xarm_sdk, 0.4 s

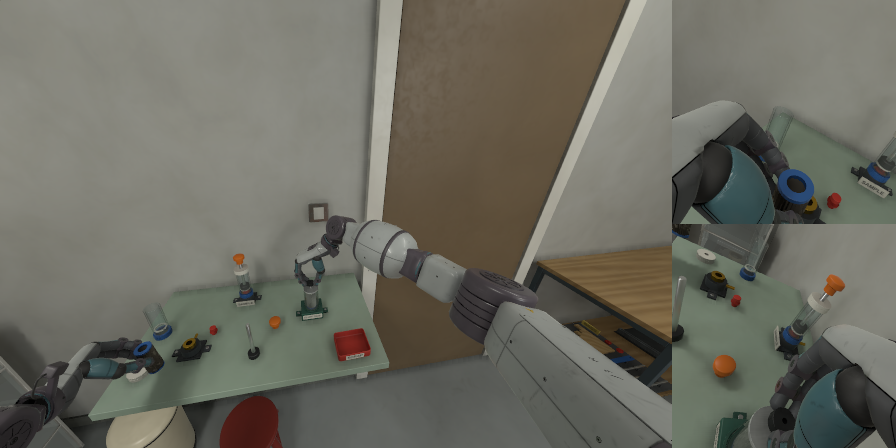R 824 130 159, -1 0 -100, 19 98 -1, 19, tips 21 37 152, 34 77 154, 9 77 155. L 515 524 153, 63 -44 -63, -58 -81 -1, 28, tips 21 -32 153, 30 -82 154, 5 -78 155. Camera 153 4 707, 91 4 -42, 4 -100 0
right.set_servo_cartesian([823.8, 129.5, 158.7, -179.7, -0.5, 168.9])
right.set_gripper_position(138)
right.move_thumb(21.2, 37.1, 152.5)
right.move_index(33.6, 77.2, 154.2)
right.move_middle(8.8, 76.7, 154.6)
left.set_servo_cartesian([514.7, 524.0, 153.5, -179.0, -50.6, -36.3])
left.set_gripper_position(198)
left.move_thumb(21.1, -31.5, 153.5)
left.move_index(29.6, -81.7, 154.3)
left.move_middle(5.4, -77.7, 154.6)

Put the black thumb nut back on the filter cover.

right.set_servo_cartesian([818.1, 127.6, 159.1, -179.7, -0.4, 168.8])
right.set_gripper_position(31)
right.move_thumb(21.1, 45.0, 150.6)
right.move_index(32.6, 74.2, 153.3)
right.move_middle(8.7, 71.9, 152.3)
left.set_servo_cartesian([514.2, 523.4, 153.8, -179.1, -50.6, -36.3])
left.set_gripper_position(93)
left.move_thumb(22.0, -46.7, 150.3)
left.move_index(29.6, -72.0, 151.5)
left.move_middle(5.8, -73.4, 152.9)
